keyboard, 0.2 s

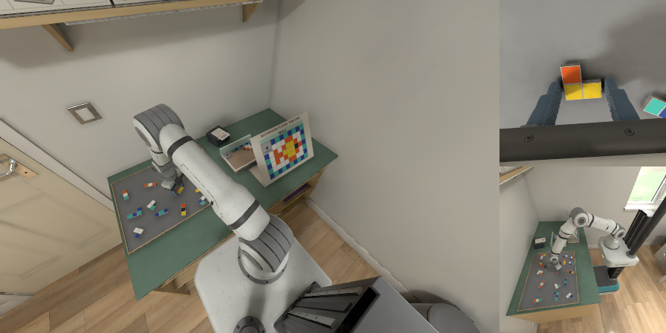R -394 803 486, 0 100 -1, 30 0 95, 51. Base. Head -36 51. Camera 827, 0 78 63, 100 0 0

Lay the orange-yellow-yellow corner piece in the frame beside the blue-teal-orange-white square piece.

> x11
